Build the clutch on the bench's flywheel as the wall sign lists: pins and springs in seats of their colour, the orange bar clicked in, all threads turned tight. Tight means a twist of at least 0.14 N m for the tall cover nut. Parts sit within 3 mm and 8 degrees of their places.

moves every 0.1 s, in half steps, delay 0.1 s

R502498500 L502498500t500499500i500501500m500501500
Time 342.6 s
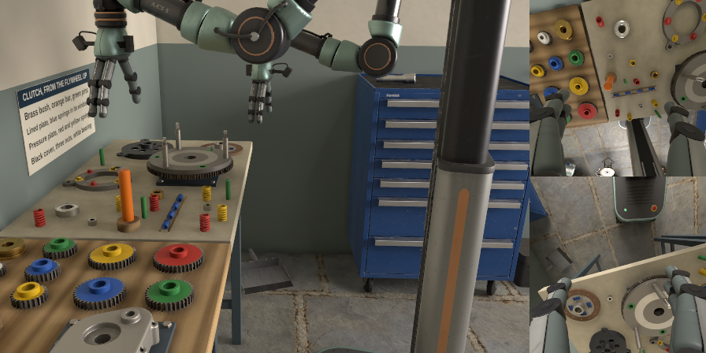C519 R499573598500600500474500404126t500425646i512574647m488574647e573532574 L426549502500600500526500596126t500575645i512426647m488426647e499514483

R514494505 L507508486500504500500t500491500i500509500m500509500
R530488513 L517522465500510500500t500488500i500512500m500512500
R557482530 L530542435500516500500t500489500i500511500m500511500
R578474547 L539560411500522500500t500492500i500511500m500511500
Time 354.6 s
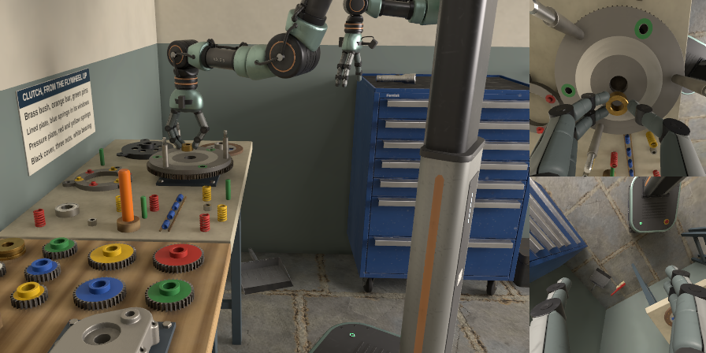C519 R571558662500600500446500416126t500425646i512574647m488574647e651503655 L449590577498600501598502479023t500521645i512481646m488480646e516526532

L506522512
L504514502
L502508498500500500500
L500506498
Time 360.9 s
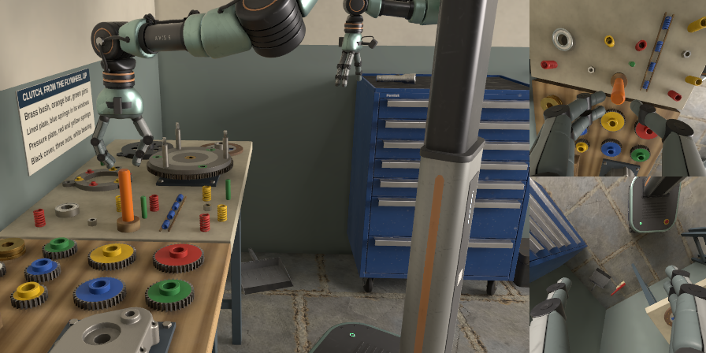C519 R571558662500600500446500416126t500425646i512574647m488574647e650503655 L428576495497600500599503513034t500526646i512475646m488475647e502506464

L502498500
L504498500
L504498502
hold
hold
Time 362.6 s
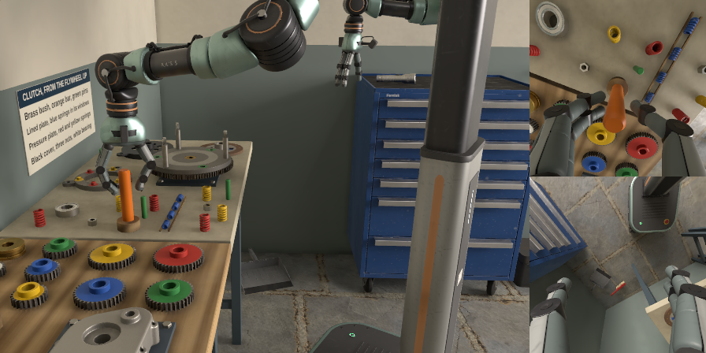C519 R571558662500600500446500416126t500425646i512574647m488574647e650503655 L428592495497600499595503531034t500526646i512475646m488475647e504513472

L502524500
L502512498
L502508498t500496500i500504500m500505500
Lt500495500
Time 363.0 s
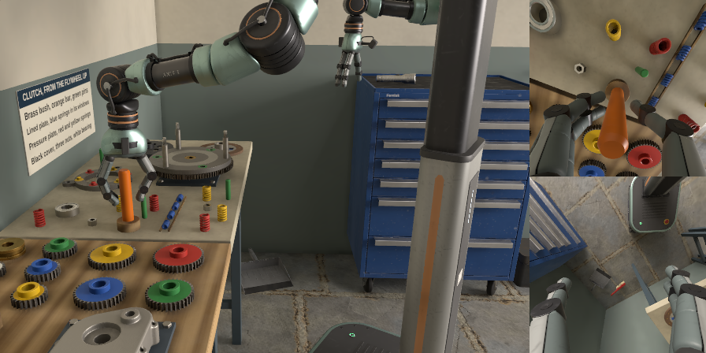C519 R571558662500600500446500416126t500425646i512574647m488574647e650503655 L428597495497600499595503531033t500526646i512475646m488475647e504515476

Lt500495500i500504500m500506500
Lt500495500i500504500m500506500
Lt500495500i500504500
Li500504500
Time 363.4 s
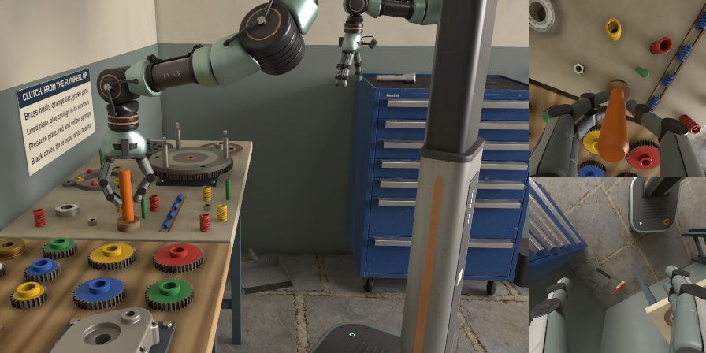C519 R571558662500600500446500416126t500425646i512574647m488574647e650503655 L428597495497600499595503530021t500519646i512480646m488482647e503515476

Lt500494498i500504499m500505498
Lt500486494i500510496m500512495
L502494498t500489495i500507497m500510496
L502474500
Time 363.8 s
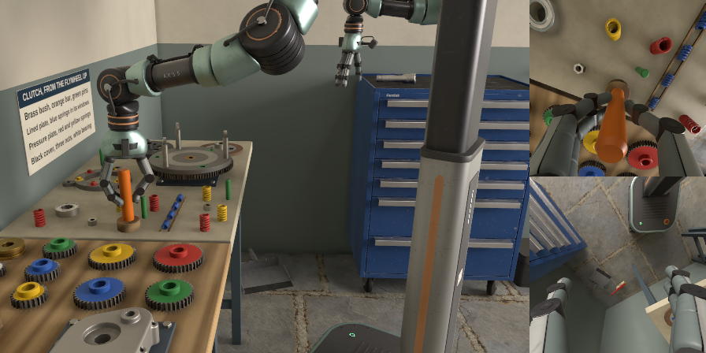C519 R571558662500600500446500416126t500425646i512574647m488574647e650503655 L428597495497600499595503530014t500516645i512485645m488484646e504515476

L502452502t500489496i500506498m500511496
L505440514500502500500t500488495i500507498m500512496
L511440532500506500500i500508497
L520446559500510500500t500486494i500509497m500514495
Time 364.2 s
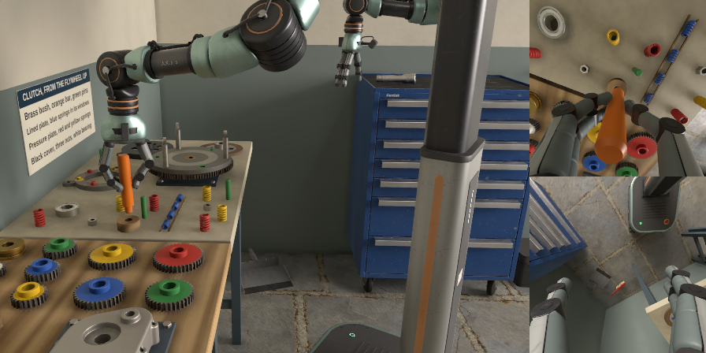C519 R571558662500600500446500416126t500425646i512574647m488574647e650503655 L428588497497600499595503530014t500516645i512485645m488484646e504513472

L529458585500512500500t500484493i500511496m500515494
L538472607500514500500t500483492
L542482613500514500500i500511496m500516494
L546490616500514500500t500483493
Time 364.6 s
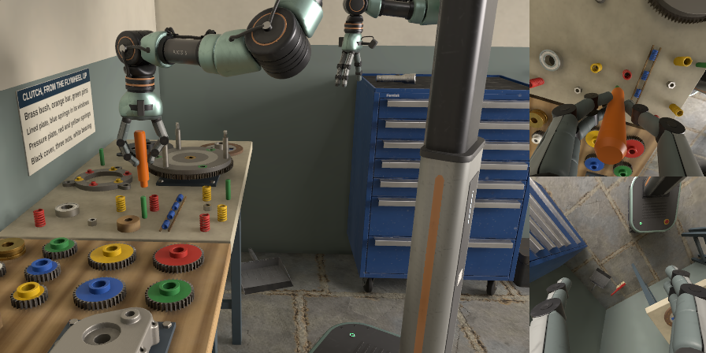C519 R571558662500600500446500416126t500425646i512574647m488574647e650503655 L435580515496600499598504521013t500515644i512485645m488484646e506517476

L546492616500514500500
L542494613500514500500
L542494615500514498500
L536494615500514498500t500485494i500510497m500515495
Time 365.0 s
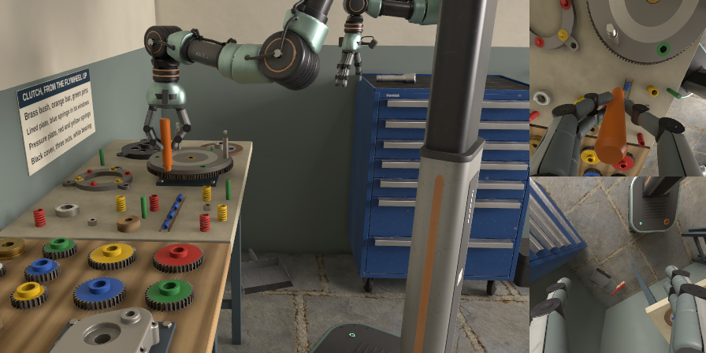C519 R571558662500600500446500416126t500425646i512574647m488574647e650503655 L444579540496600499599504511013t500515645i512485645m488484646e512527495

L530496617500514500500t500486494i500509497m500514495
L516500617502514500500t500487494
L502502612502512500500t500492497i500504499m500509497
L493502586500510500500
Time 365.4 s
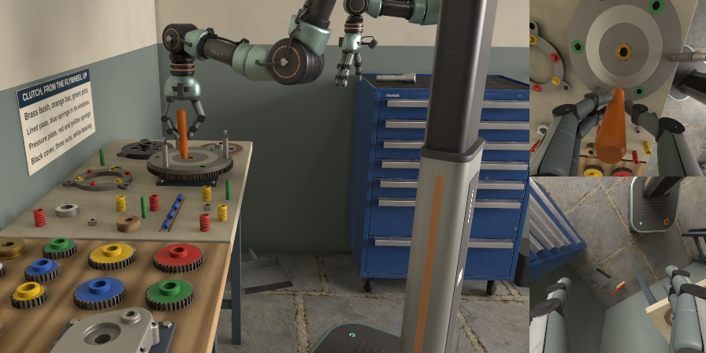C519 R571558663500600500446500416126t500425646i512574647m488574647e650503655 L448579565497600500600503501014t500516645i512485646m488484647e517529519

L492502556500506500500
L495502526t500493497m500508497
L500500506502502502500t500494498i500503499
hold
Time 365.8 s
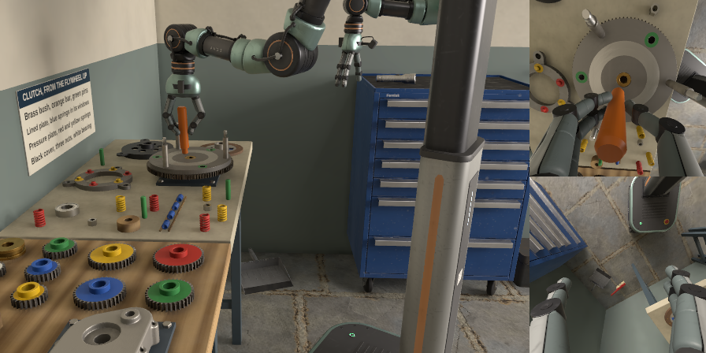C519 R571558663500600500446500416126t500425646i512574647m488574647e651503656 L447580576497600500600503497015t500516645i512485646m488484647e515526532

hold
Lm500507498
hold
L498498496
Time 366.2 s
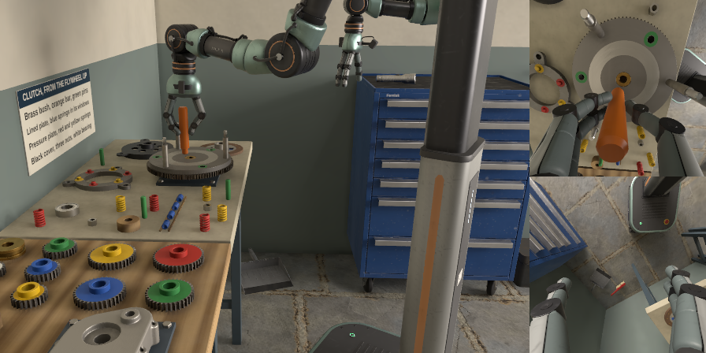C519 R571558662500600500446500416126t500425646i512574647m488574647e651503656 L447580576497600500600503496015t500517645i512485646m488484647e515526531

L496498494
Lt500494498i500502499
hold
Lm500506498
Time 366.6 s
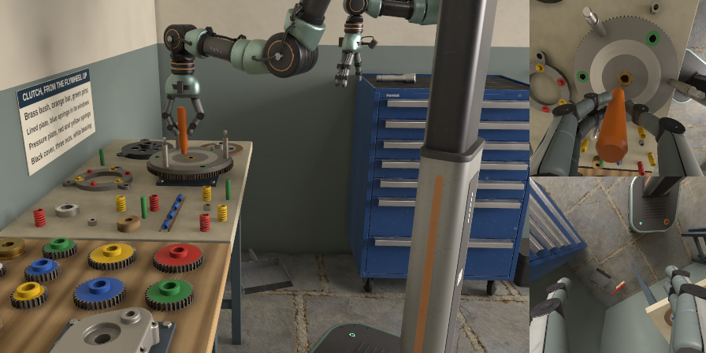C519 R571558662500600500446500416126t500425646i512574647m488574647e651503656 L446580575497600500600503496015t500517645i512484646m488484647e515526531

hold
L506500506498500500500
L515504519i500503499m500507497
L519508527498500502500
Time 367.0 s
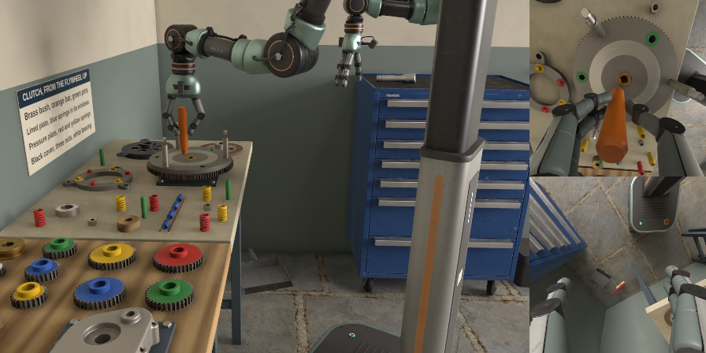C519 R571558662500600500446500416126t500425646i512574647m488574647e651503656 L447580576497600500600503496015t500517645i512484646m488484647e515526532

L519510523498500502500
L515512513t500493497m500508497
L506514506t500492497i500504499
L500516498
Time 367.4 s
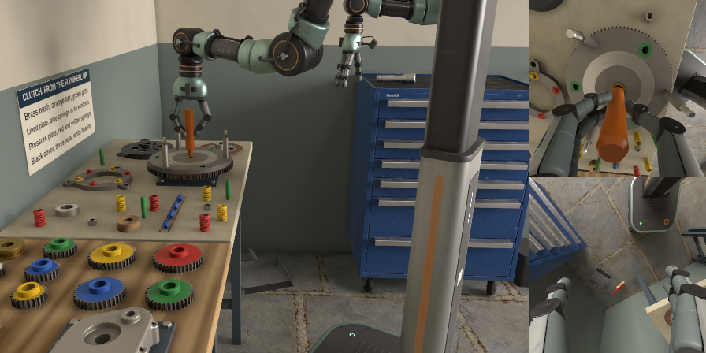C519 R571558663500600500446500416126t500425646i512574647m488574647e650503655 L450583581496600498600504496015t500517645i512484646m488484646e518526536

L500514496t500491497i500505498m500509497
L500510496
Lt500492497
Li500504499
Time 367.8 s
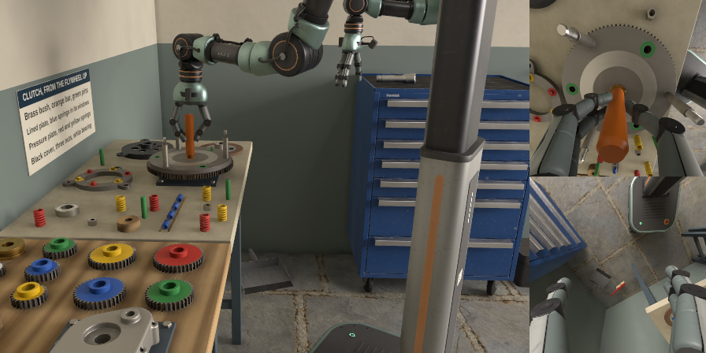C519 R571558662500600500446500416126t500425646i512574647m488574647e650503656 L450586581496600498600504496015t500516645i512485646m488484646e518526536

hold
hold
hold
L500512498t500489496i500506498m500511496
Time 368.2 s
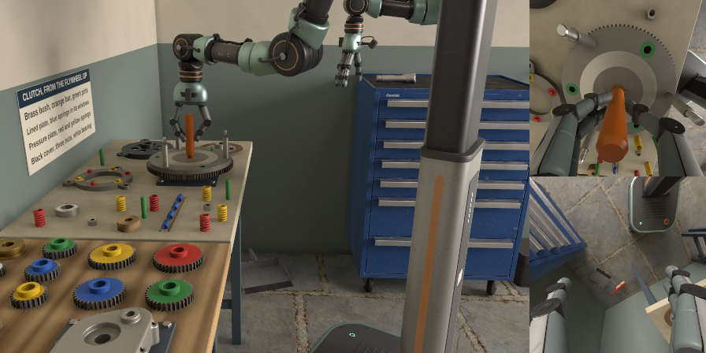C519 R571558663500600500446500416126t500425646i512574647m488574647e651503656 L450586581496600499600504496015t500516645i512485646m488484646e518526536

L500526498t500480490i500514494m500518492
L502534498t500470483i500521490m500526488
L504536496t500469482i500523489m500527487
L504534496t500467478i500526487m500530485
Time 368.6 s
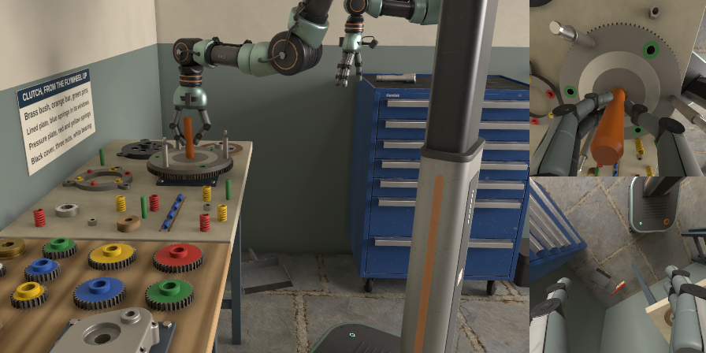C519 R572558662500600500446500416126t500425646i512574647m488574647e650503655 L450589581495600499600505496012t500514644i512486645m488484646e517525536

L504530494498500498500t500467478
L502512496t500469481i500524488m500529486
L502494496t500471484i500522490m500527488
L502490496t500473485i500521491m500526489
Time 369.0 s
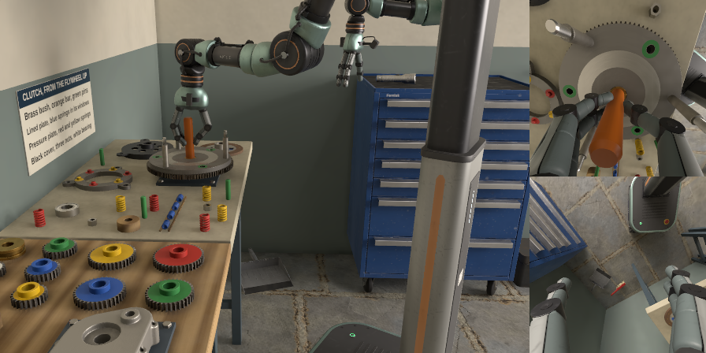C519 R572558662500600500446500416126t500425646i512574647m488574647e650503655 L450589581494600498600505496011t500514643i512486645m488484646e517525536

Lt500473485i500520491m500525489
Lt500474486i500518492m500523490
Lt500476487i500516493m500522491
Lt500482492i500512495m500516494
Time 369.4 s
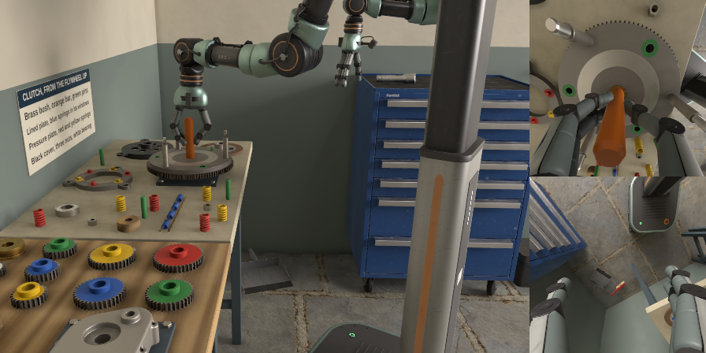C519 R571558663500600500446500416126t500425646i512574647m488574647e650503656 L450588581495600498600505496012t500515644i512486645m488484646e518526536

Lt500494498i500504499m500506499
Lt500501500i500499500m500499500
Lt500501500i500498500m500498500
Lt500502499i500497499m500497499
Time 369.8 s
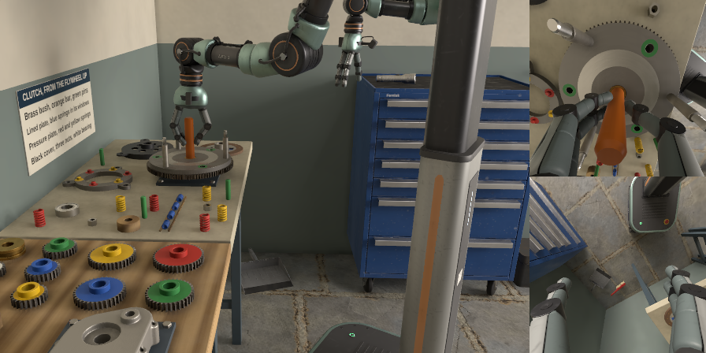C519 R571558662500600500446500416126t500425646i512574647m488574647e651503656 L450588581495600498600505496016t500517645i512485646m488483647e518526536

hold
hold
Li500499500
L500496498
L500476498t500501500m500499500
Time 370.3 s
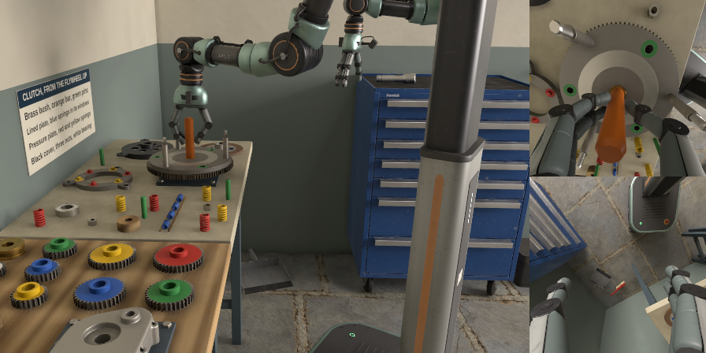C519 R571558663500600500446500416126t500425646i512574647m488574647e651503655 L450588581495600498600505496020t500518644i512482645m488480646e518526536

L500454498t500502501i500498501
L502438496
L502430498t500502501i500498501
L502430498t500502501i500498501m500499501
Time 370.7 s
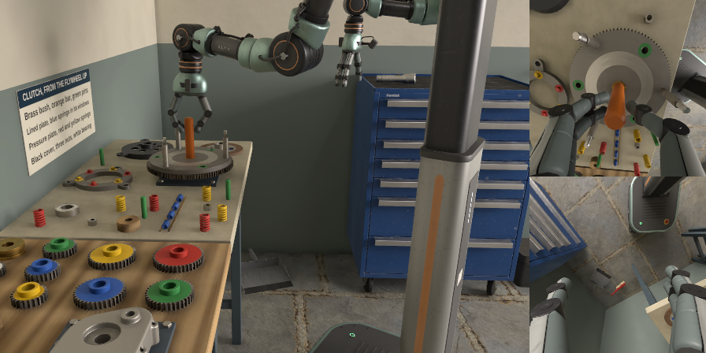C519 R571558663500600500446500416126t500425646i512574647m488574647e651503655 L450578581495600498600505496023t500520645i512481645m488480646e518526536

L500436496t500500501i500500501m500501501
L497458482500498498500t500494498i500504499m500504499
L493482464t500499500i500501500m500502500
L485510428500496500500
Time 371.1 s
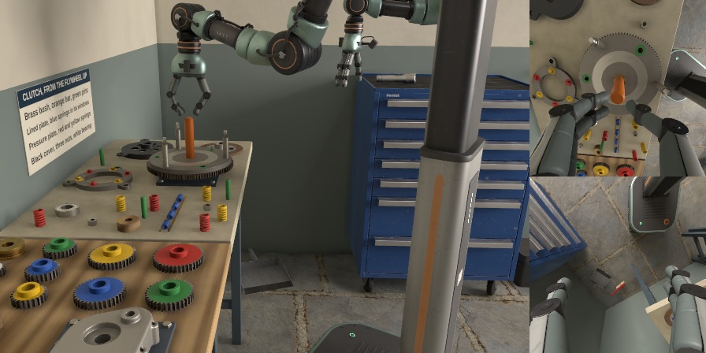C519 R571558663500600500446500416126t500425646i512574647m488574647e650503655 L450567579496600498600504497019t500518644i512482646m488481646e517525537

L478532399500494500500i500499501
L474544379502492500500
L471546373502492498500
L471550371502490498500
